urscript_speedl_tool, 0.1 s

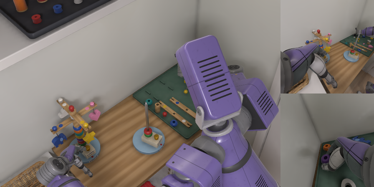R 185 1325 1491, -32 67 67, 90 0 43, 21, tips 15 21 124, 16 69 125, 6 44 71, -10 40 63. L -269 1077 684, 47 87 17, 35 0 -94, 96, tips 15 12 123, 21 -106 124, 4 -106 125, -13 -107 122. Base. Camera 1344, -4 72 69, 100 6 0

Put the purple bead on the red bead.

speedl(in_tool([0.074, -0.005, -0.067, 0.00, 0.00, 0.00]), a=5) # right
rq_move(241) # right
set_thumb([-0.002, 0.014, -0.003]) # right
set_index([-0.003, -0.009, -0.002]) # right
set_middle([0.000, 0.000, -0.011]) # right
set_ring([0.000, 0.000, 0.000]) # right
speedl(in_tool([0.000, 0.000, 0.000, 0.00, 0.00, 0.00]), a=5) # left
rq_move(0) # left
set_thumb([0.000, 0.000, 0.000]) # left
set_index([0.000, 0.000, 0.000]) # left
set_middle([0.000, 0.000, 0.000]) # left
set_ring([0.000, 0.000, 0.000]) # left
set_base([0.000, 0.000, 0.00])
